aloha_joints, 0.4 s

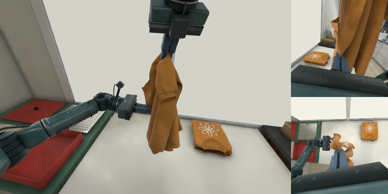R joints 150 5 -119 77 -43 70 43, 477 37 1289, 41 17 -90, 27 -96 -6, 5. L joints 59 44 -61 83 -29 57 -86, 523 79 1071, 2 -100 -6, -100 -1 -4, 3. Torso joints 412. Base. Head 12 30. Camera 118 19 1365, 85 18 -50, 21 -98 0
[1.026, 0.769, -1.057, 1.446, -0.507, 0.995, -1.497, 0.02, 2.615, 0.092, -2.083, 1.337, -0.752, 1.215, 0.750, 0.04, 0.412, 0.000, 0.000, 0.000, 0.209, 0.523]

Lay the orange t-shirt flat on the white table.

[1.160, 0.870, -1.107, 1.533, -0.611, 0.987, -1.338, 0.01, 2.589, 0.123, -2.059, 1.355, -0.790, 1.215, 0.610, 0.00, 0.412, 0.000, 0.000, 0.000, 0.208, 0.524]
